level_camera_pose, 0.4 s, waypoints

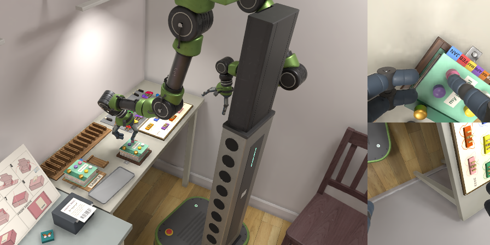R 244 990 1547, -32 91 26, -71 -41 57, 126, tips 0 -75 146, 12 74 147, -12 74 147. L -204 1106 1348, 3 100 1, 100 -3 9, 32, tips 0 31 147, 12 -18 131, -12 -18 130. Base. Camera 1179, 5 59 81, 100 -8 0
R561748637468591526429459557126t500500500i500500500m500500500 L449777587503600501600497509032t500500500i500500500m500500500 B500500500

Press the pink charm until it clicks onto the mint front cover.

R561747637469592525428460557126 L449777586500600500600500510035t500503496i500501500m500500501
